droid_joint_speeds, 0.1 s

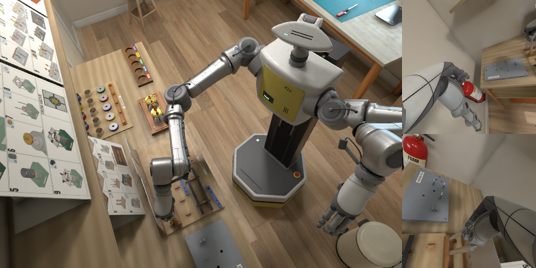R joints 81 24 -65 70 71 -58 17, 789 62 1018, 0 0 -100, 70 71 0, 1, tips 16 36 134, 17 60 135, 7 47 74, -11 43 66. L joints 55 129 -26 135 106 -70 56, 425 441 1285, 0 0 -100, -97 -26 0, 104, tips 9 10 133, 25 -112 135, 6 -113 136, -11 -113 131. Torso joints 727. Base. Camera 795 396 2061, -27 -44 -85, -77 63 -8

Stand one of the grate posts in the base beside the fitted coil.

[0.02, 0.01, 0.01, 0.01, 0.02, -0.02, 0.00, 1.00, 0.000, 0.000, 0.000, 0.000, 0.000, 0.000, 0.000, 0.000, 0.000, 0.000, 0.005, -0.010, 0.00, 0.00, 0.00, 0.00, 0.00, 0.00, 0.00, 0.00, 0.000, 0.000, 0.000, 0.000, 0.000, 0.000, 0.000, 0.000, 0.000, 0.000, 0.000, 0.000, 0.001, 0.000, 0.000, 0.00]
